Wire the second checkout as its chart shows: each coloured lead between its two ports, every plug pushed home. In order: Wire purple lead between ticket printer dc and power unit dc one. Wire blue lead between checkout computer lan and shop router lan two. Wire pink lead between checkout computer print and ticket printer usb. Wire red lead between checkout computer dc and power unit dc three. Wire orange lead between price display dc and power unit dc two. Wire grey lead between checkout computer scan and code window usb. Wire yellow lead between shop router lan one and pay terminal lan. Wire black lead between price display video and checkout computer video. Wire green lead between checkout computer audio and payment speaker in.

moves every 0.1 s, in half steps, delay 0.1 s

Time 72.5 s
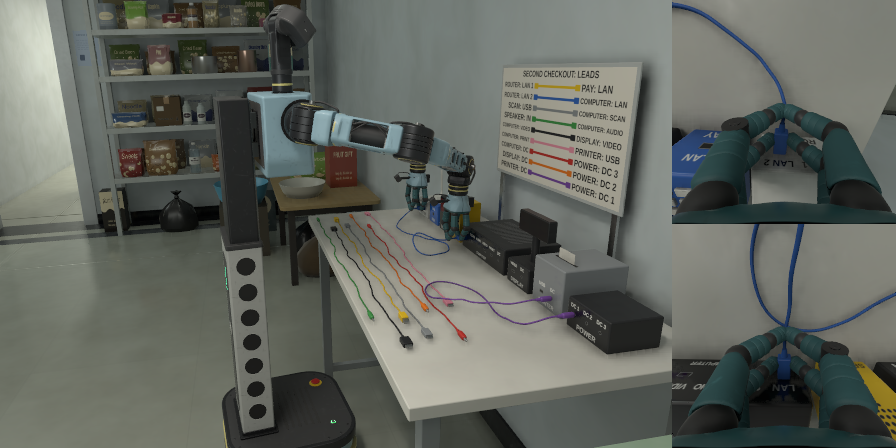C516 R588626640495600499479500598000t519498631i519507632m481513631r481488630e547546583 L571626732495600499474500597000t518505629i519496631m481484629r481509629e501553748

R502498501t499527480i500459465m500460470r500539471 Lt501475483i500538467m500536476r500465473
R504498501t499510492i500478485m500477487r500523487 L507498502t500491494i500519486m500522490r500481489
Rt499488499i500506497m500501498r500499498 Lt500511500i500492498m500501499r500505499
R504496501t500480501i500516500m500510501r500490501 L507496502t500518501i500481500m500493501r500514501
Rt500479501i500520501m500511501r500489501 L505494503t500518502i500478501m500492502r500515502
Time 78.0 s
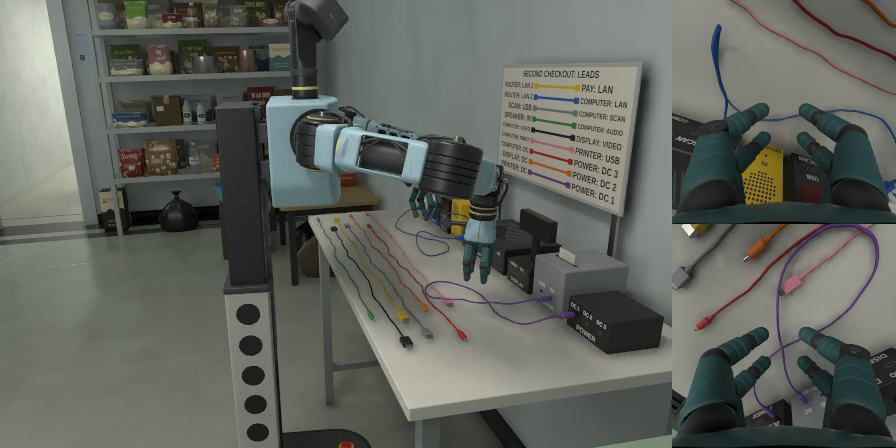C516 R577613533496600502540500592030t519477631i519523631m481523631r481477631e544539467 L568613657497600498446500584030t518523631i519477631m481477631r481523631e502541691

R485500504500524500500 L463498568500472500500
R479500506500534500500 L448498597500460500500
R476500511500536500500 L443498609500456500500
R477498515500538500500 L441500616500454500500
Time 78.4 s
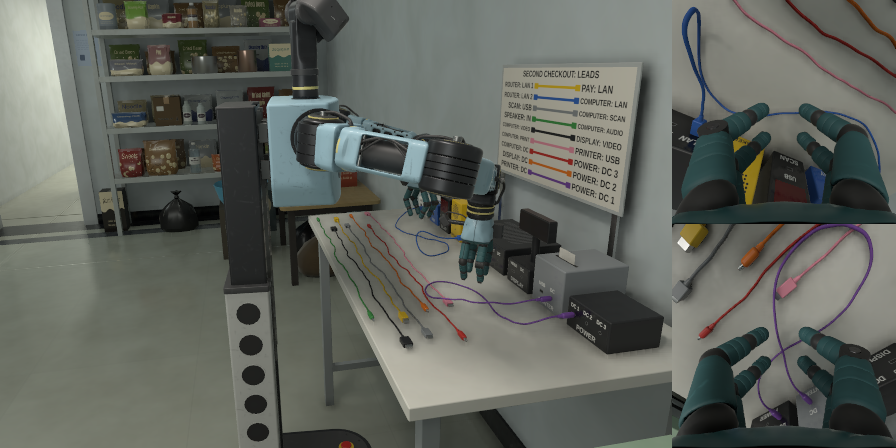C516 R576613534497600502549500587030t519477631i519523631m481523631r481477631e544539466 L564613666497600497436500577030t518523631i519477631m481477631r481523631e495540693

R478498517500538500500 L443500616500454500500
R478500512500538500500 L444498613500454500500
R478500510500538500500 L444498613502454499500
R478500510500538500500 L446498613502456499500
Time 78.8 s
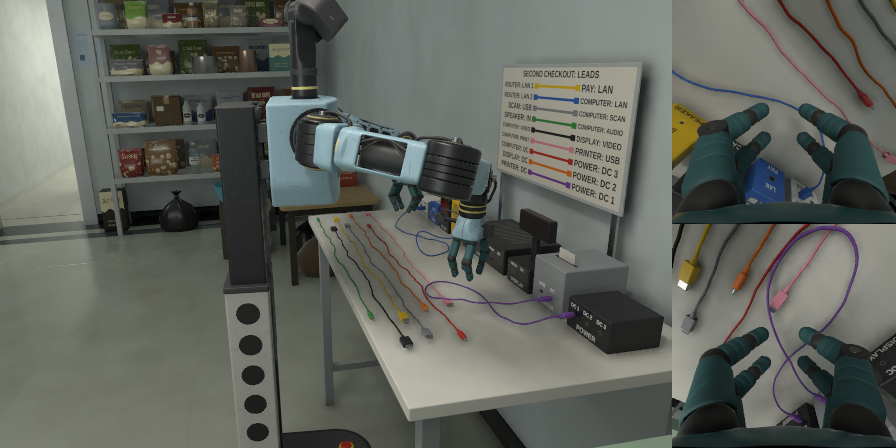C516 R572613537497600502567500574030t519477631i519523631m481523631r481477631e544540467 L554613685498600496418501557030t518523631i519477631m481477631r481523631e482535694

R478498510500538500500 L444498613502456501500
R480498512500536500500 L444498613501456502500
R480500510500536500500e503498503 L445498615501454502500
R480500510502538501500 L445498615500454500500
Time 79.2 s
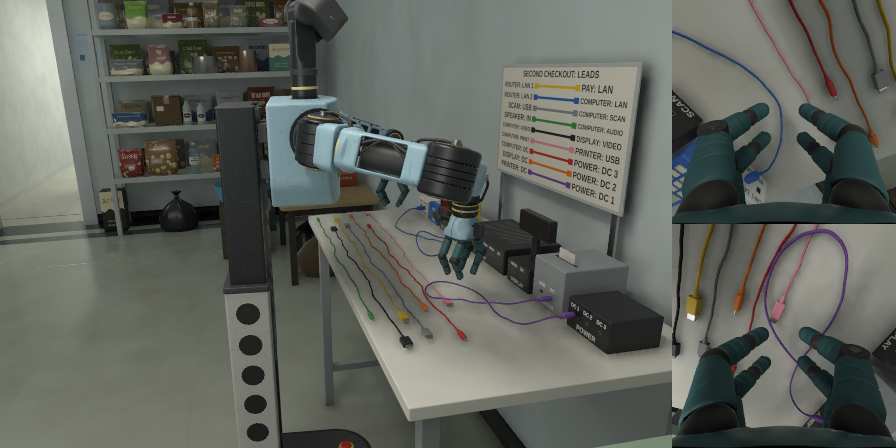C516 R569613539498600503582500558030t519477631i519523631m481523631r481477631e544541467 L545613704499600495406501535030t518523631i519477631m481477631r481523631e475532694

R480500510502538501500 L445498615502454499500
R480500510500538500500 L445498615502456499500
R479500508500536500500 L445498615502456499500
R479500508500536500500 L445500617502456499500
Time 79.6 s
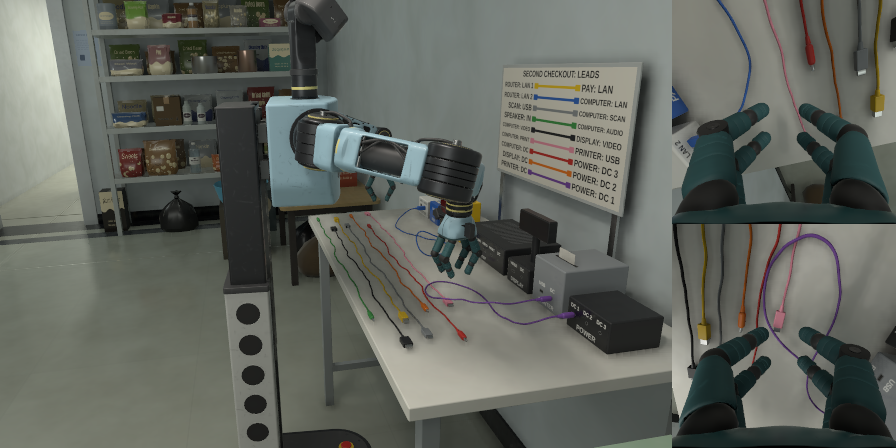C516 R566613541498600504592500539030t519477631i519523631m481523631r481477631e544541467 L537613724500600495400501509030t518523631i519477631m481477631r481523631e472531694

R481498507500536500500 L448500610502458501500
R487500506500526500500 L461498577502470501500
R492500502 L480498541
R496500499
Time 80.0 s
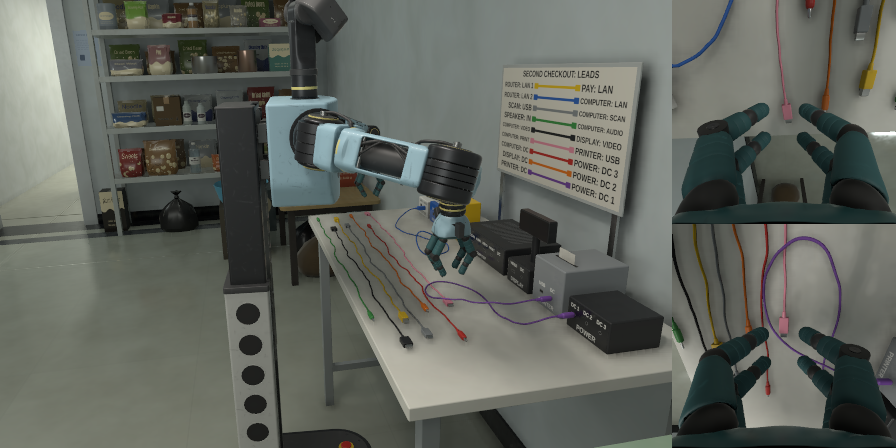C516 R563613542499600503598500519030t519477631i519523631m481523631r481477631e545542468 L528613742501600495401500485030t518523631i519477631m481477631r481523631e476533694

hold
hold
hold
hold
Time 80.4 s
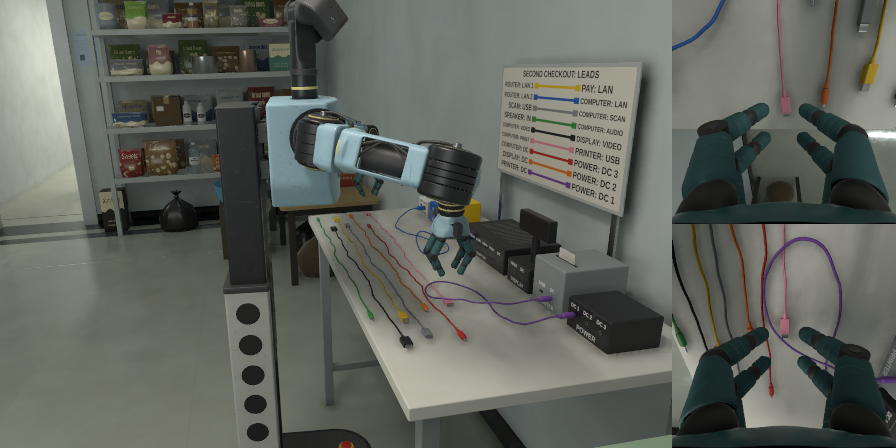C516 R563613542499600504598500518030t519477631i519523631m481523631r481477631e545542468 L528613744501600495402500483030t518523631i519477631m481477631r481523631e476533694

hold
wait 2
R507518465502500499500 L501532483500488500500
R514538432 L505568472500480500500
R519554403 L505590467500478500500
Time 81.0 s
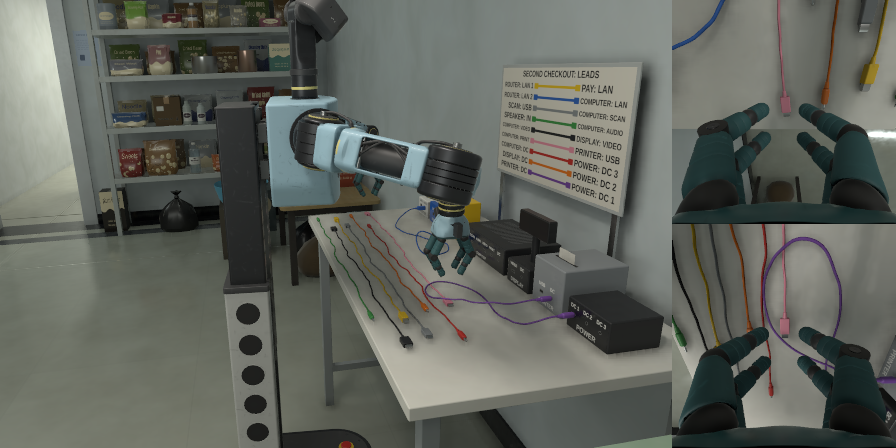C516 R563613542499600504598500518030t519477631i519523631m481523631r481477631e544542467 L528614744501600496402500481030t518523631i519477631m481477631r481523631e477533694

R520558399 L503588472502484499500
R515564413e460504461 L500572484
R512566432 L498556492
R507562459 L497534497
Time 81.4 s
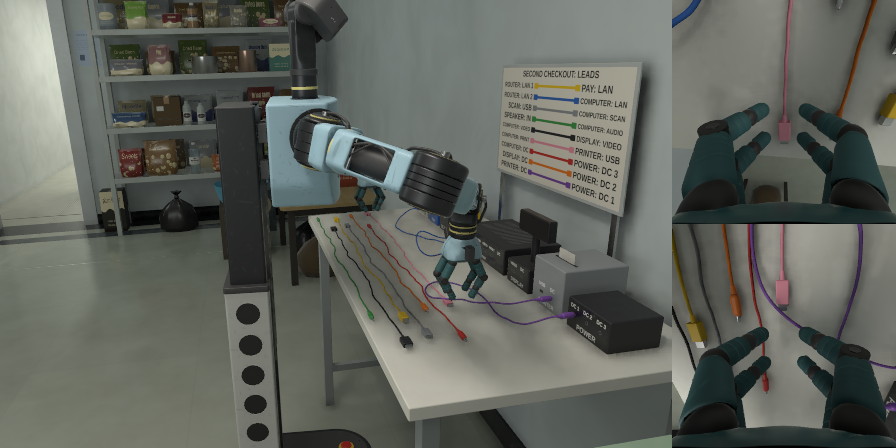C516 R566623526499600505598500518030t519477631i519523631m481523631r481477631e536544458 L529629739501600496404500471030t518523631i519477631m481477631r481523631e480537694

R503552481
R497532505
R494516522
R491504536
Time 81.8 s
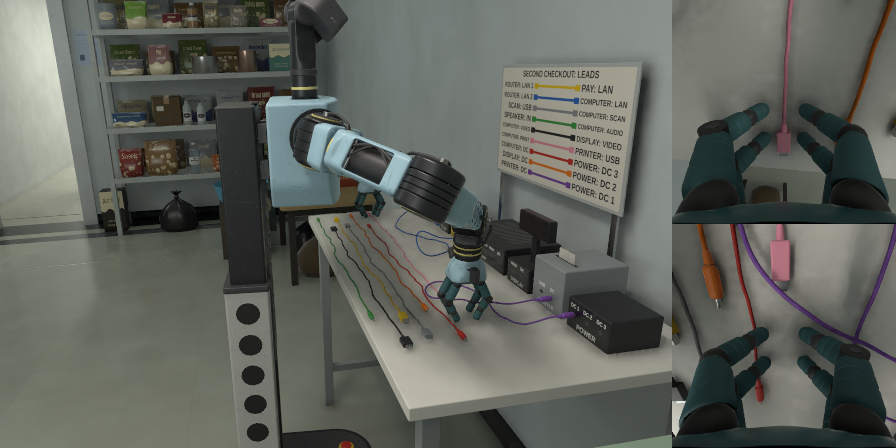C516 R567632522499600504598500518030t519477631i519523631m481523631r481477631e535546458 L529633739501600496404500471030t518523631i519477631m481477631r481523631e482539694

R490500540
R490498540 L499500498
R492498540
R490498540
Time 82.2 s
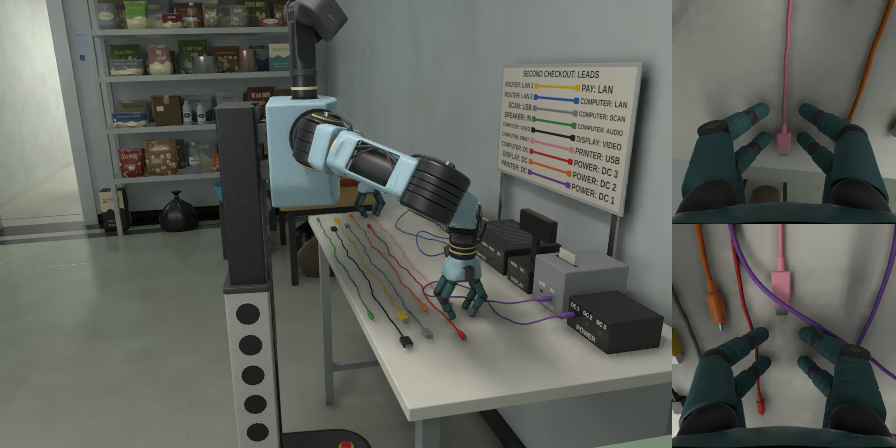C516 R566633528499600504598500518030t519477631i519523631m481523631r481477631e538548461 L529633739501600497404500471030t518523631i519477631m481477631r481523631e482539694

R490500540
R490500538
R490500540
R490498540e520504528 Lm500500499r500499500
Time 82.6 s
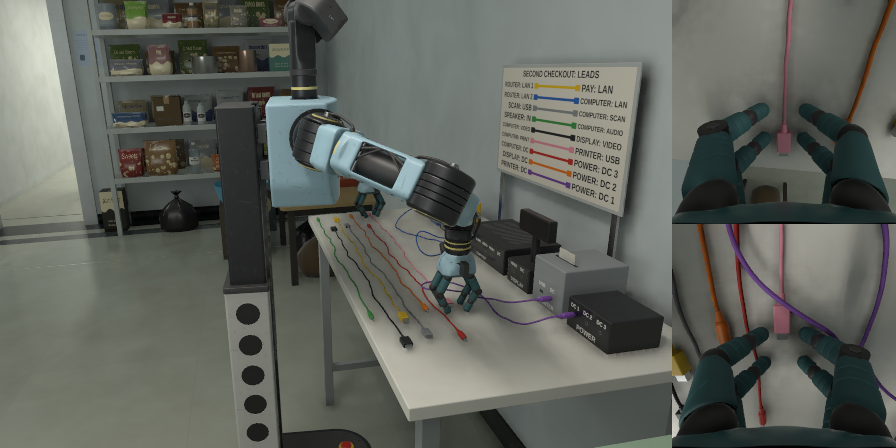C516 R565633535499600504598500518030t519477631i519523631m481523631r481477631e541549465 L529633739501600497404500471030t518523631i519477631m481477631r481523631e482539694

R490498540e521502530
R492498540502498499500
R492500538
R492500538 Lm500500501
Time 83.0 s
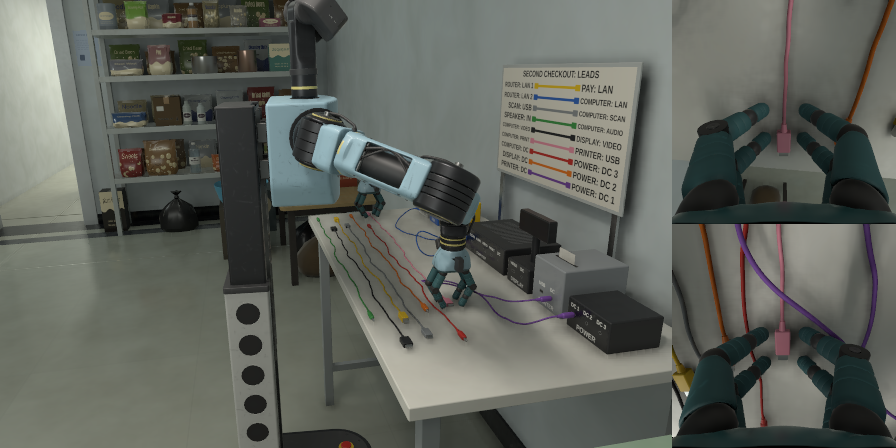C516 R563633542499600504598500518030t519477631i519523631m481523631r481477631e544550470 L529633739501600497404500471030t518523631i519477631m481477630r481523631e482538694

R491500536
R493502527
R496504514
hold
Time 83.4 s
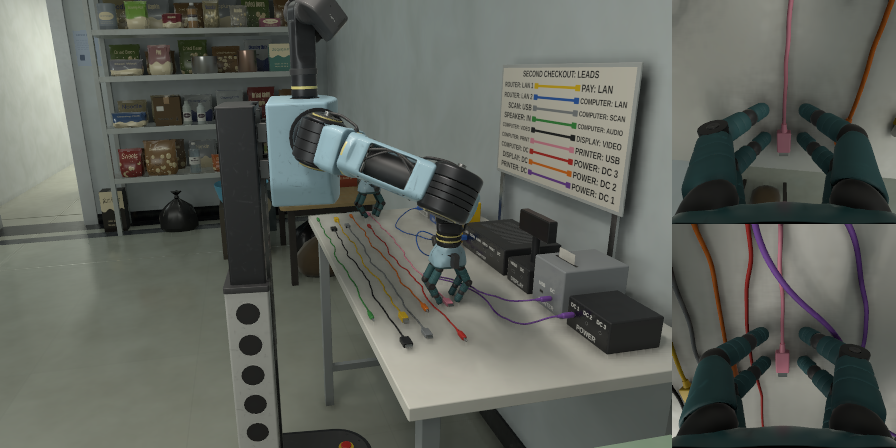C516 R562633548499600505598500518030t519477631i519523631m481523631r481477631e547552475 L529633739501600497404500471030t518523631i519477631m481478631r481523631e482538694

hold
Rm500499500r500501500
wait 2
Rt500505500i500495500m500495500r500505500 Lt500495500i500505500m500505500r500495500
hold
Rt500505500i500495500m500495500 Lt500495500i500505500m500505500
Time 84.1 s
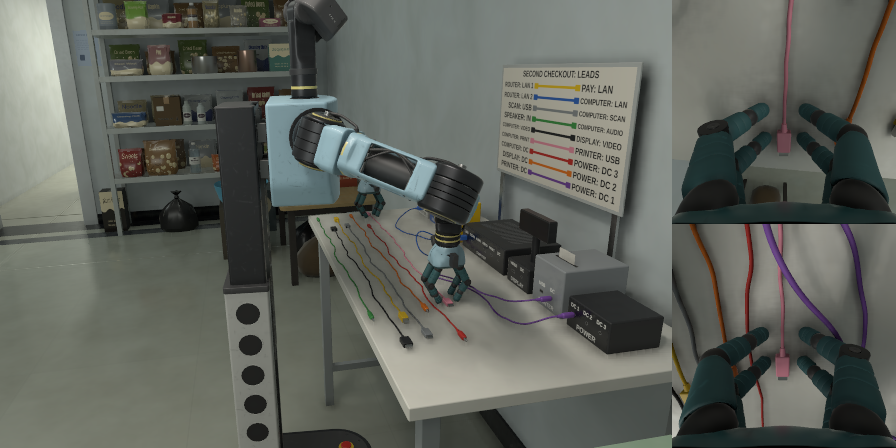C516 R562633548499600505598500518029t519477631i519523631m481523631r481477631e547552476 L529633739501600497404500471028t518522631i519478631m481478631r481522631e482538694

Rt500505500i500495500m500495500r500505500 Lt500495500i500505500m500505500r500495500
Rt500505500i500495500m500495500r500505500 Lt500495500i500505500m500505500r500495500
Rt500505500i500495500m500495500 Lt500495500i500505500m500505500
Rt500505500i500495500m500495500r500505500 Lt500495500i500505500m500505500r500495500
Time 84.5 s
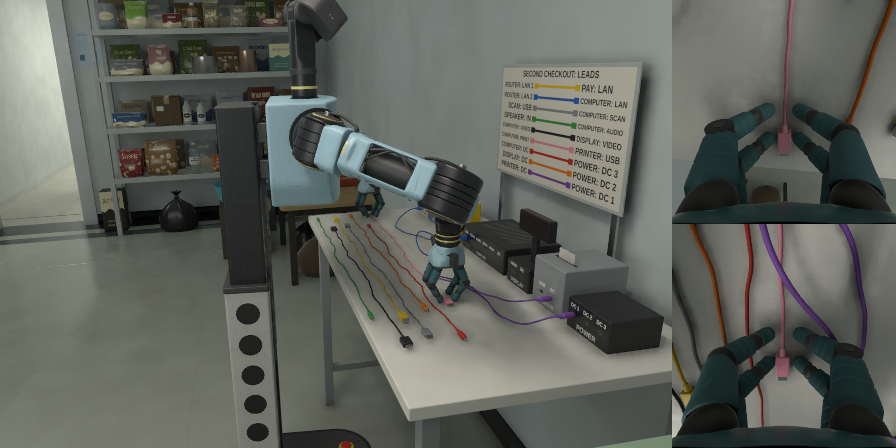C516 R562633548499600505598500518016t519484631i519517631m481518631r481482631e547552476 L529633739501600497404500471016t518515631i519484631m481483631r481517631e482538694

Rt500505500i500495500m500495500r500505500 Lt500495500i500505500m500505500r500495500
Rt500505500i500495500m500499500r500501500 Lt500495500i500505500m500501500r500501500
Rt500505500i500495500r500499500 Lt500495500i500505500r500501500
Rt500505500i500495500r500499500 Lt500495500i500505500m500500499
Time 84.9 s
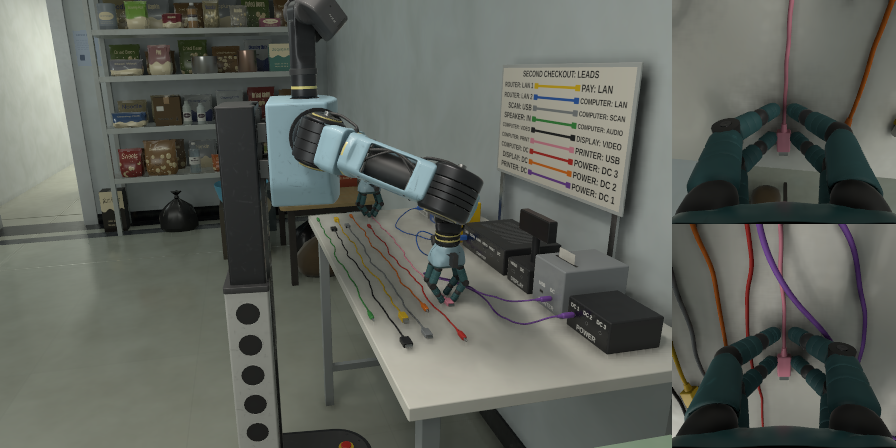C516 R562633548500600505598500518005t519490631i519511631m481515632r481485631e547552476 L529633739502600497404501471004t518510631i519489631m481484632r481515632e482538694

Rt500505500i500495500 Lt500495500i500505500
Rt500505500i500495500 Lt500494500i500505500
Rt500506500i500494500 Lt500494499i500506499
Ri500493499 Li500507499
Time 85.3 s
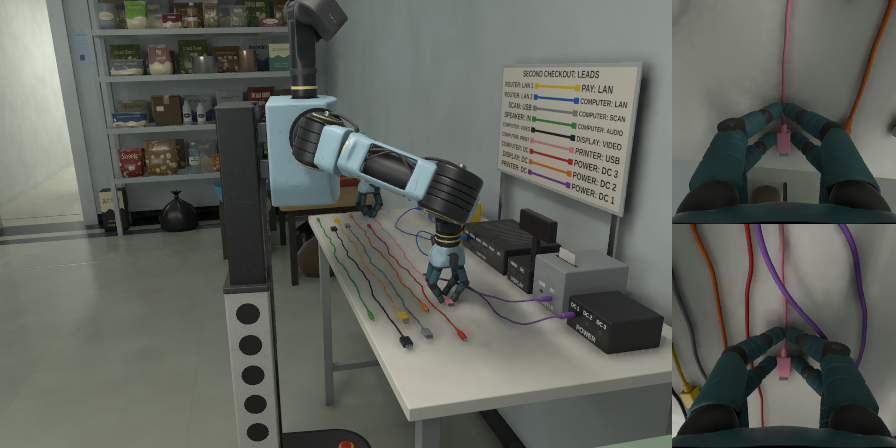C516 R562633548499600505598500518000t519494632i519508632m481515631r481484631e547552476 L529633739501600497404500471000t518506632i519492632m481484631r481515631e482538694

Rt500508496i500488494m500491497r500509497 Lt500491496i500511495m500508497r500492497
Rt500521488i500470481m500472486r500528486 Lt500480488i500529482m500527487r500474487
Rt500530478i500457464m500458471r500542471 Lt500470479i500542466m500540473r500460473
Rt500533475i500454458m500456465r500544466 Lt500467475i500545459m500543467r500457467
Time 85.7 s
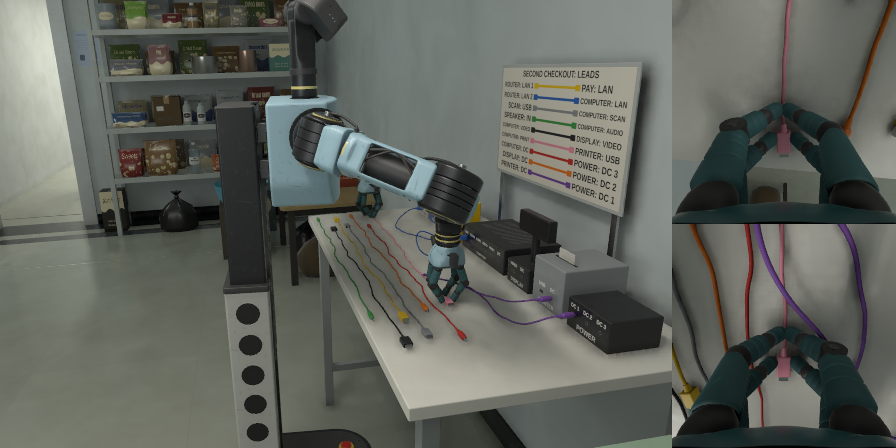C516 R562633548499600505598500518000t519496632i519507632m481514631r481486631e547552475 L529633739502600496404500471000t518504632i519493632m481486630r481514631e482538694

Li500544460
Rt500531476 Lt500469476
Ri500455459
hold
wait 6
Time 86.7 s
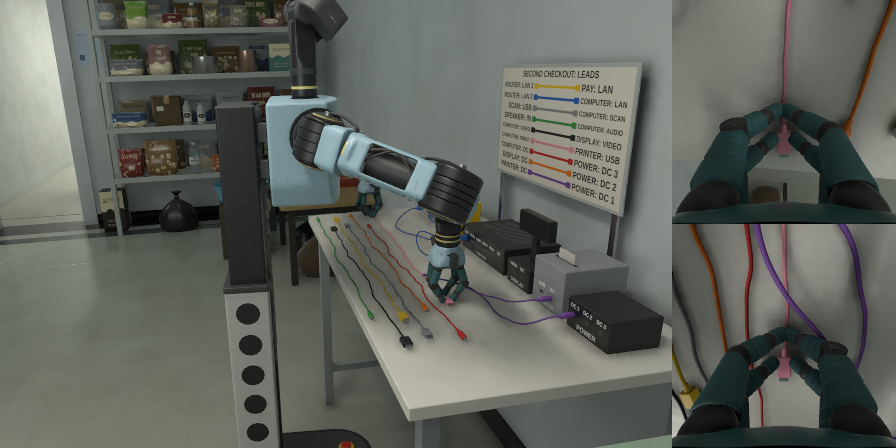C516 R562633548500600505598500518000t519498631i519507632m481513631r481487630e547552475 L529633739501600496404500471000t518503631i519494632m481487630r481513630e482538694

hold
R489484497 L490482494
R480464495 L481460493
R465432495 L468430488
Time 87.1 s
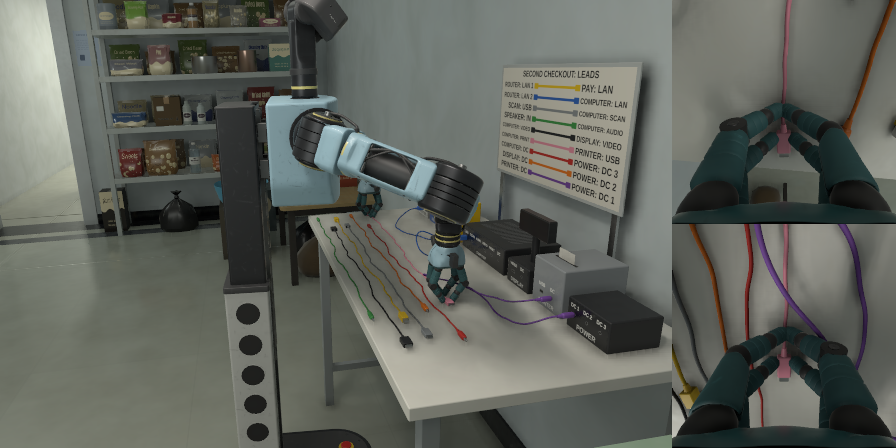C516 R562633548499600505598500518000t519498631i519507632m481513631r481487631e547552475 L529633739501600496404500471000t518503631i519494632m481487630r481513630e482538694

R455410494 L456408485e427454498
R446394494e498454480 L449392481498500501500e416454490
R444386493 L447386480498502501500
R450380493499496502500 L449382475498506501500
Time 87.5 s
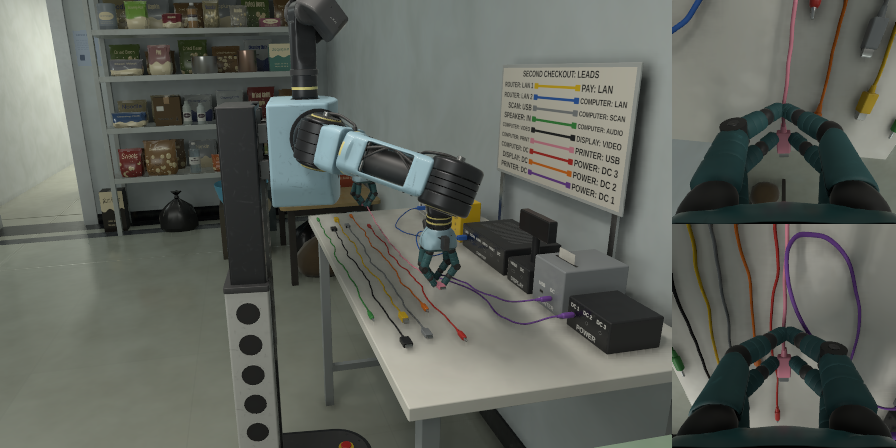C516 R556620548500600505598499518000t519498631i519507632m481513631r481487631e546547471 L523620737501600497404501471000t518503631i519494632m481487630r481513630e470530694

R468384488499492502500 L462386469498512501500
R513406480499490502500 L503402458498516501500
R563436472499488502500 L547428445498520501500
R603468469499488502500 L587460440498520501500
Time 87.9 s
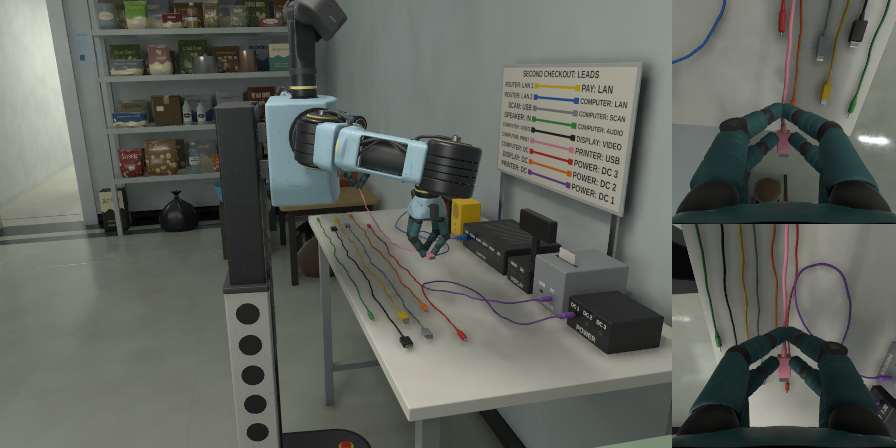C516 R550601547500600505598499522000t519498631i519507632m481513631r481487631e545539468 L517601733502600497403501476000t518503631i519494632m481487630r481513630e458524690

R624490469498488501500 L608484441498520501500
R629502470500490500500e510492514 L617500442498518501500
R629506470499490498500 L617504442498518501500
R626504469499490498500 L617504442500518500500
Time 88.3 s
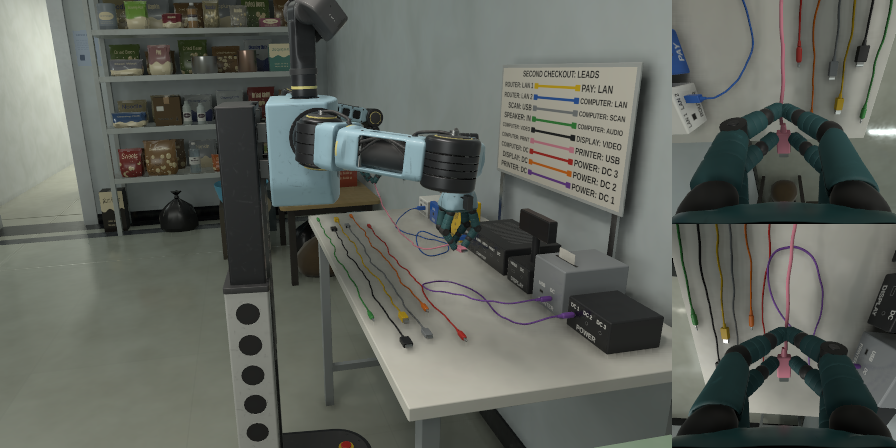C516 R569597542498600504596501528000t519498631i519507632m481513631r481487631e545537467 L533597723500600496401500487000t518503631i519494632m481487630r481513630e465526693

R620506469499486498500 L614506439499518498500
R587510476499480498500 L597522423499514498500
R548518485501470498500 L579540403
R517522493501464496500 L562552387502502499500
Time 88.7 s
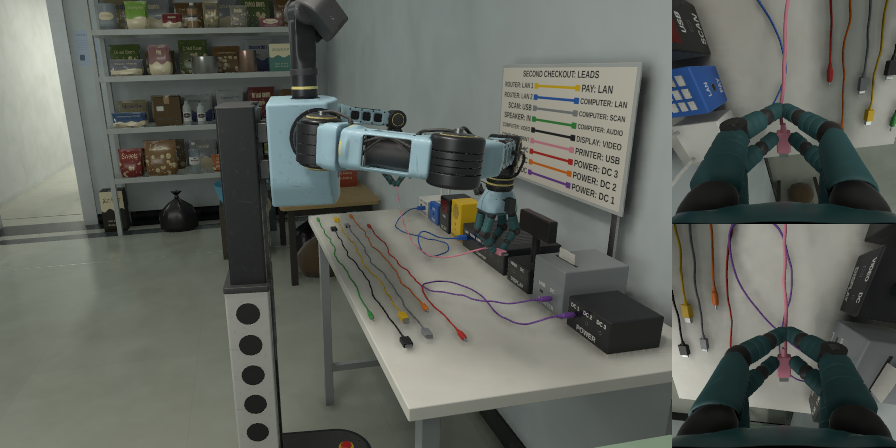C516 R589598537497600504594502535000t519498631i519507632m481513631r481487631e548537472 L552599713500600495400500497000t518503631i519494632m481487630r481513630e479532695

R500522494501462498500 L554552379502502499500
R496522495499462498500 L545544377499512498500
R499524496499462498500 L539534379499524498500
R501524496499462498500 L531524379499536498500
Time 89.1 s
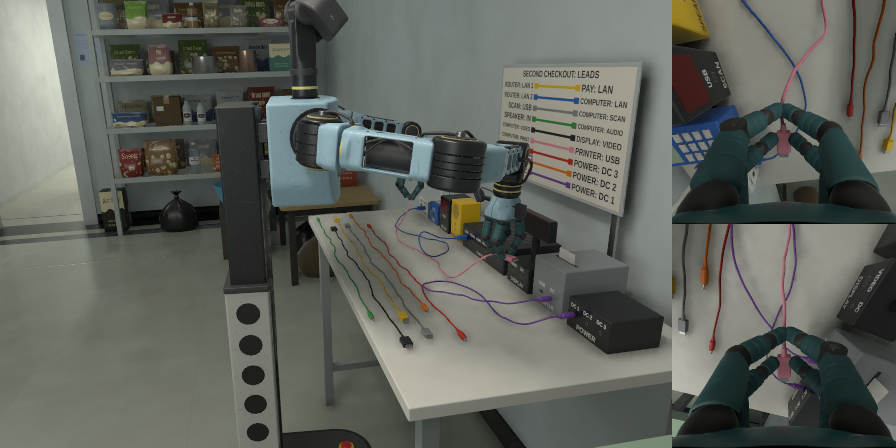C516 R591602537497600504584501554000t519498631i519507632m481513631r481487631e548539472 L562607695499600496400499500000t518503631i519494632m481487630r481513630e487537694

R501524496499462498500e504502507 L524516379499544498500
R498522494500460500500 L518508379498548501500
R498522494500460500500 L516504379498550501500e548518487
R499522496502460499500 L515502382498550501500e555518482
